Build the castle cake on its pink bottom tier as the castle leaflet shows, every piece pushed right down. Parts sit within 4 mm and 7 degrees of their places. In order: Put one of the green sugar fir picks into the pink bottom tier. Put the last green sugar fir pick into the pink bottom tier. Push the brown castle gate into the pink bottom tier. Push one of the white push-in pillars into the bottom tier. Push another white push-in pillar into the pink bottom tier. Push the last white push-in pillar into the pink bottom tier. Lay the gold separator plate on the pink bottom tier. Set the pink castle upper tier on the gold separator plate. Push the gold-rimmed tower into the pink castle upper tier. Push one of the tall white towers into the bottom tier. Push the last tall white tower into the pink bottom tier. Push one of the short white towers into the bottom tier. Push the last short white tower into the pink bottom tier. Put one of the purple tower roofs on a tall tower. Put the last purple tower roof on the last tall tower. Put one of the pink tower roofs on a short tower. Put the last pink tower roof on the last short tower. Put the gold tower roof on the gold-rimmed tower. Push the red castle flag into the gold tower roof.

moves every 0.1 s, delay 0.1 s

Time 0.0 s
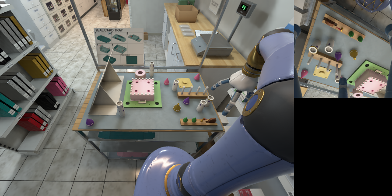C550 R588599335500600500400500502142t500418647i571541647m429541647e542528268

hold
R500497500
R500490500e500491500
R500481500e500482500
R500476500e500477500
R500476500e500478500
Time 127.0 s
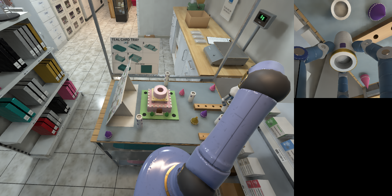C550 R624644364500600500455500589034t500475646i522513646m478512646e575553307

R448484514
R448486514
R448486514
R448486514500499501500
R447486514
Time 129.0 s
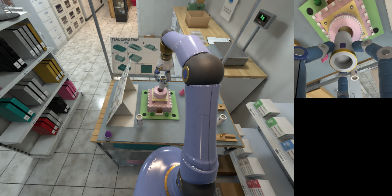C550 R520620391499600499452501588034t500475646i522513646m478512646e533545311

R500506500
hold
hold
Ri484491493m514492494
R500500500
R500504499
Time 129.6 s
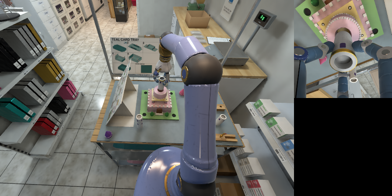C550 R520622391499600499452500588034t500475646i522512646m478512646e532545312

R499507498501500500500
R499507498
R500505499
R500505500
R500506500
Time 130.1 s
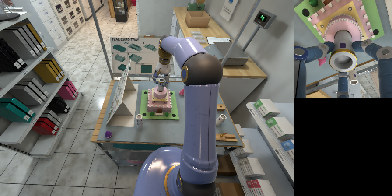C550 R520625391499600500452500588034t500475646i522512646m478512646e532545312

R500510500
R500515500
R500516500
R500515500
R500512499
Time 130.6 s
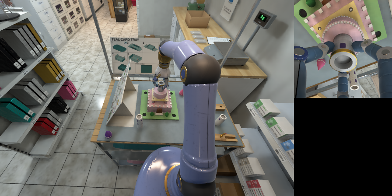C550 R520632391499600500452500588034t500475646i522512646m478512646e532546313

R500509500
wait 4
Rt500509497i488493495m511494496
R500501500t500503499i496497499m504498499
Rt500499500i501500500m499500500
Rt500499500i501501500m499501500
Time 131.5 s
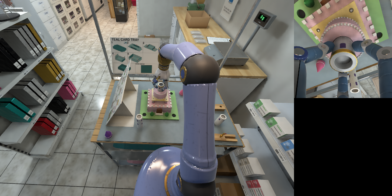C550 R520635391499600500452499588035t500475646i523513646m478513646e532547314

Rt500498500i501501500m499501500
Rt500498500i502501500m498501500
Rt500496500i503502500m497502500
hold
Rt500497500i503502500m497502500
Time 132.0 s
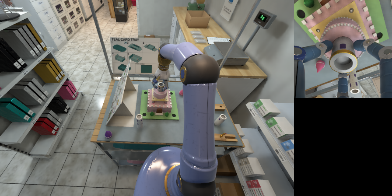C550 R520635391499600500452500588043t500471646i526515646m475514646e532547314

Rt500497500
Rm498501500
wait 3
R500491500
R501480501t500498501i502501501m498501501
R502468505501502500500
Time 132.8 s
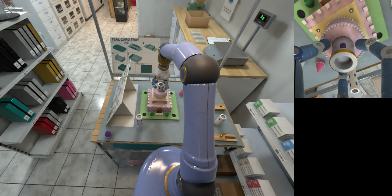C550 R520633391499600500452500588049t500467646i528516646m472516646e532546313

R505462512503504500500m499501500
R510475528506508500500i501501500
R515494542508512500500
R518509550510514500500
R519515550512515500500
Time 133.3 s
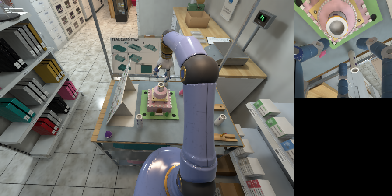C550 R523621402499600507462493592053t500466647i530517647m470517647e533549317

R518516550513516501500
R518517551514516502500
R519518551514515503500
R519518549513514503500
R517520546511512503500
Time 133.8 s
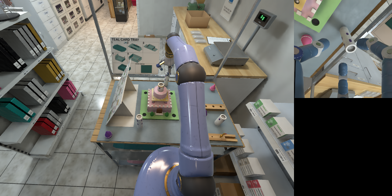C550 R533629428501596528489473596053t500466647i530518647m470517646e534564330

R513523540510510503500
R509523525507507502500
R505519511504504501500
R502511504
hold
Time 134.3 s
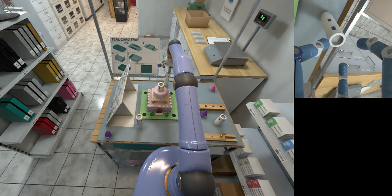C550 R539640445502592539505461592053t500466647i530518647m470517646e536581339

hold
R500500500
R500502500
R500509499
R500517499
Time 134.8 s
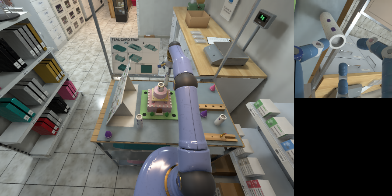C550 R539641445502592540505460591053t500466647i530518647m470517646e536581339

R500524499
R500528499
R500525500
R500519500
R500511500
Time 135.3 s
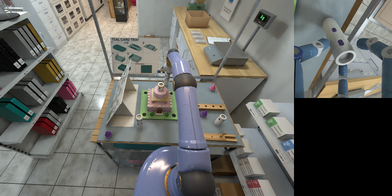C550 R539653445502592540505460591053t500466647i530518647m470517646e536583340

hold
hold
Rt500503500i497498500m502499500
Rt500509500i492495500m507496500
Rt500512500i489494500m510494500
Rt500504499i495497499m505497499
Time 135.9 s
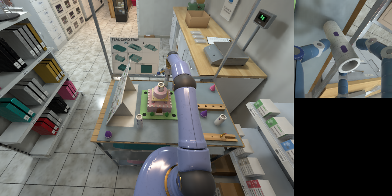C550 R539656445502592540505460591048t500469647i528516647m472516646e536584340

Rt500502500i498499500m501499500
Rt500505498i494497498m505497498
Rt500511496i488493495m511494495
Rt500515494i482490491m518490492
Ri483490492
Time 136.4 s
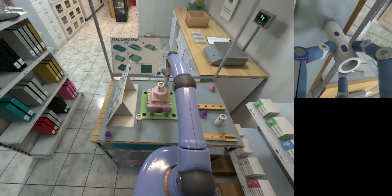C550 R539656445502592540505460591034t500476646i522513646m477513646e536584340

Rt500512495
Rm516492493
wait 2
R500492500
R497483499
R484478498
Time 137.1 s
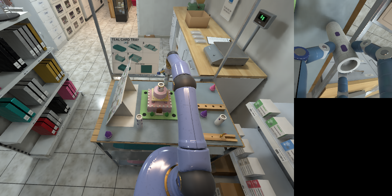C550 R539655445502592540505460591033t500476646i521512646m478512646e536583340

R470478497
R459480497
R455483495498499500500
R453486488496498501500
R454489481494497501500
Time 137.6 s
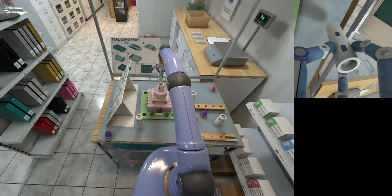C550 R520644443502592539504461592033t500477646i521512646m478512646e526579337

R458492473494498501500
R464497466495499500500
R467499461497499500500
R470501460
R476508467
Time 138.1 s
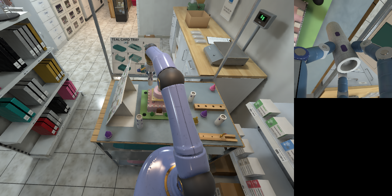C550 R501642428501595532502468595033t500476646i521512646m478512646e518567330

R482515476
R490518487i483492492m517493493
R497514495
R500508499
hold
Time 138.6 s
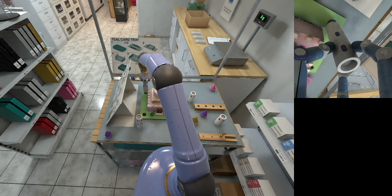C550 R493648417500595532502468595033t500477646i521512646m478513646e514561324

hold
hold
R500504500501500500500
R500508500502500500500
R500508500502500500500
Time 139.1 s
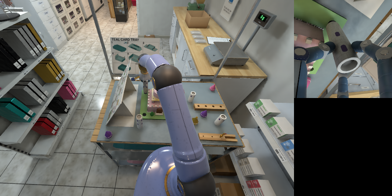C550 R493651417500595532502468595033t500477646i521512646m478513646e513561324

R500507500
R500506499
R500507499
R500507500
R500508500
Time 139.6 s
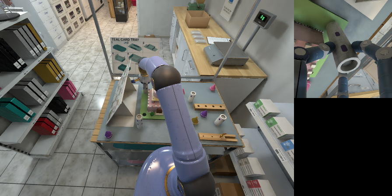C550 R493654417500594533502467594033t500477646i521512646m478513646e513562324

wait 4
Rt500508497i487493495m513494495
Rt500503499i496498499m505498499
Rt500499500i501500500m499500500
Ri501500500m499500500
R500501500t500498500i501501500m499500500
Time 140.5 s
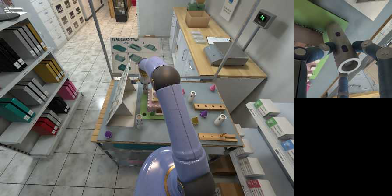C550 R493655417500594534502466594035t500477646i522514647m477514646e513563325

Rt500497500i501501500m499501500
Rt500493500i505503500m495503500
Rt500493501m494503500
Rm496502500
Rt500497501m499500500
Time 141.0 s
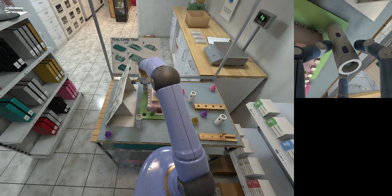C550 R493656417500594533502467594046t500470646i527516647m472516646e513563325

Ri501500500
Rt500499500
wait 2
R500491500
R500480500
R501466499
R501459496499500500500
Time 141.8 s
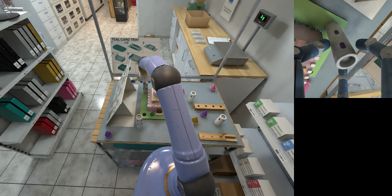C550 R493652417500594533502467594050t500467647i528517647m471516646e513561324

R501459483497500500500
R502466468496501500500
R503480455494501500500
R503493447493501500500
R503501445492501500500
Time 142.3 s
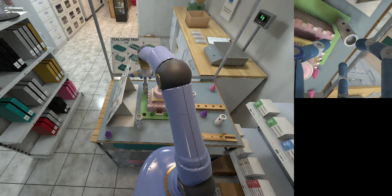C550 R494634405500596529503471596050t500467647i528517647m471516646e516549313

R503503444492501500500
R503502444491501501500
R502503443491501500500
R500503444491501500500
R496504444491501500500
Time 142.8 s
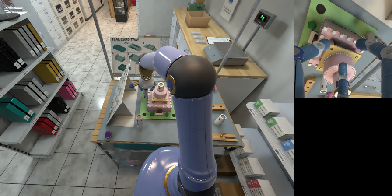C550 R496635373500599515504485599050t500467647i528517647m471516646e521536293

R488504446491500500500
R481505449492500500500
R477509454493501500500
R478514461494501500500
R486517476495500500500
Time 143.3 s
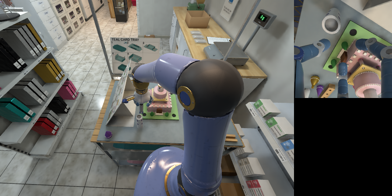C550 R489638349500600504505496600050t500467647i528517647m471516646e522532285

R493518489
R498512497
hold
hold
hold
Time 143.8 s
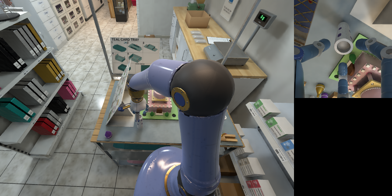C550 R485644342500600500505500600050t500467647i528517647m471516646e520533286

R499506501
R499514501
R499521501
R499523501
R500521500
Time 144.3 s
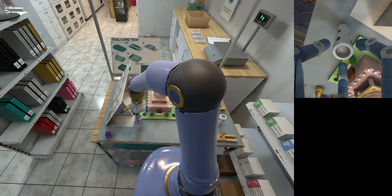C550 R485649342500600500505500600050t500467647i528517647m471516646e518535289

R500516500
R500509500
hold
hold
Rt500503500i498498500m502499500
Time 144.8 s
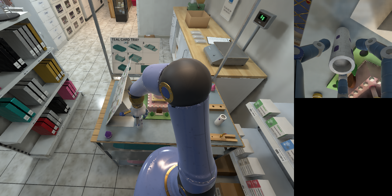C550 R485657342500600500505500600050t500467647i528517647m471516646e516537293

Rt500509500i493496500m507496500
Rt500511500i490494500m510494500
Rt500502499i497498499m503499499
Rt500506498i491495497m508495497
Rt500511496i486492494m513493494
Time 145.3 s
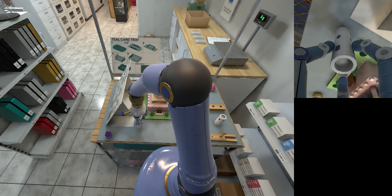C550 R485657342500600500505500600036t500474646i523513647m477513646e516537293

Rt500514495i483491492m517491493
hold
hold
R500490500t500511495
R500478500500501500500
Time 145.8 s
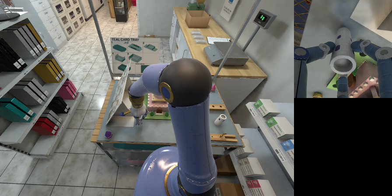C550 R485656342500600500505500600032t500477646i521512646m478512646e516537293

R501464499500503500500
R501454499500506500500
R500447500500509500500
R500444500499510500500
R501443501499511500500
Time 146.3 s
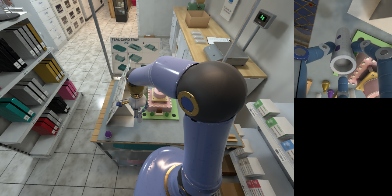C550 R485634342500600501515500599032t500477646i521512646m478512646e522532283

R503443501500513500500
R512446500500514500500
R522451499499514500500
R536461498499514500500
R547473498500515500500
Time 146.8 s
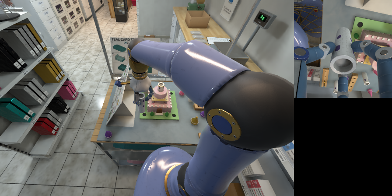C550 R491606342499600500538500593032t500477646i521512646m478512646e529529272

R554485500500516499500
R556492505499516499500
R553496516499516499500
R548497527500516500500
R539497539500517500500
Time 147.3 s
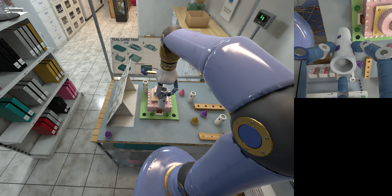C550 R518600346498600500562501578032t500477646i521512646m478512646e536528266

R530498547500517499500
R523499552500517499500
R520499555500517499500e487516552
R518499555501517500500e488521553
R517499556501517500500e492525554
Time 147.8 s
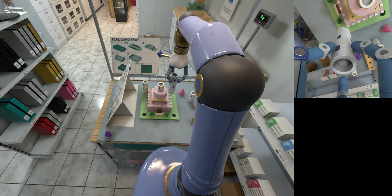C550 R532598371498600499583502556032t500477646i521512646m478512646e531532287

R517499556501517500500e499530556
R517499555501516500500
R516503553501515500500
R515508550501514500500
R514522541501515500500
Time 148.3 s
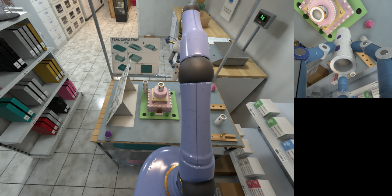C550 R541598399498600500596502529032t500477646i521512646m478512646e531550318

R513538533501516500500
R510547526501515500500
R506552523501514500500
R503554519501513500500
R501555514501511500500
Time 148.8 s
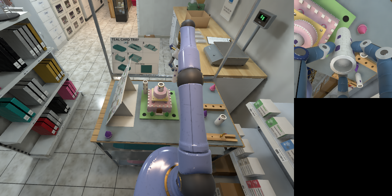C550 R546620414498600500600502502032t500477646i521512646m478512646e537571334

R500554508501510501500
R500550503501509501500i484492493m517492493
R500540500501507500500
R499529500
R499519500
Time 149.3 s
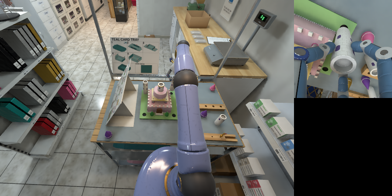C550 R547645417497600501599503487032t500477646i521512646m479513646e535576337

R500513500500501500500
R500507500
hold
hold
R500504499500500499500
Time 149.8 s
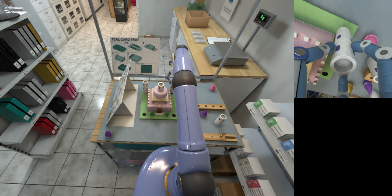C550 R546650417498600501599503486032t500477646i521512646m479513646e534577337

R501508499
R501508499500500499500
R500507499
R500506500
R500506500
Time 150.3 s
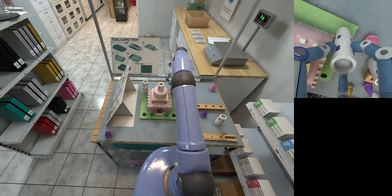C550 R547654417499600501599501486032t500477646i521512646m479513646e533578337

R500507500
R500508500
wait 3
Rt500508497i487494495m513494495
R500502499t500503499i496498498m505498498
Rt500499500i501500500m499500500
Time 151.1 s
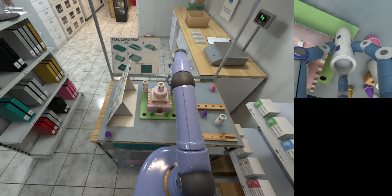C550 R547656417499600501599501486032t500477646i521512646m479513646e533578338

Rt500499500i501501500m499501500
Rt500498500i501501500m498501500
R500500500t500498500i501501500m498501500
Rt500495500i504503500m496502500
Rt500495500
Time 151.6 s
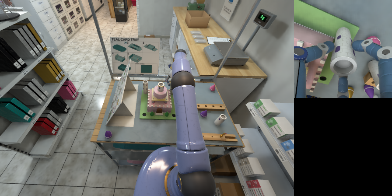C550 R547656417499600501599501486037t500474646i523513646m476514646e533578338

Rt500496500
Rt500497500
Rm499501500
hold
R500500500
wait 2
R500492500
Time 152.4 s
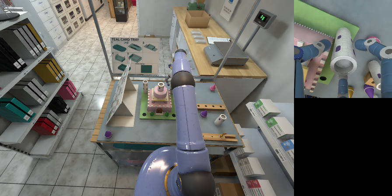C550 R547656417499600501599501486047t500468646i527516646m473516646e533578338

R501482499t500498500i502501500m498501500
R505471497500499500500
R512466495
R526474488499498500500
R539488481499498499500
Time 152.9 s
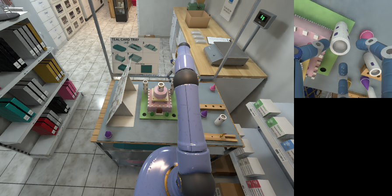C550 R552643415499600501599501487051t500466646i529517646m471517646e536572335

R546496478499497499500
R547497477499497500500
R547500477499497500500
R545504478500497500500
R536516483
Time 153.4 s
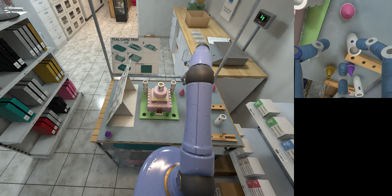C550 R577643403499600500600501493052t500466646i529517646m471517646e545564330

R524526488499498499500
R513528494
R505520498
R500510499
R499503500
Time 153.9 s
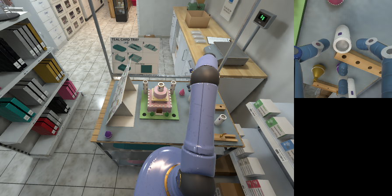C550 R584654400500600499600500495052t500466646i529517646m471517646e548567331

hold
hold
R500506500
R499514500
R499521500
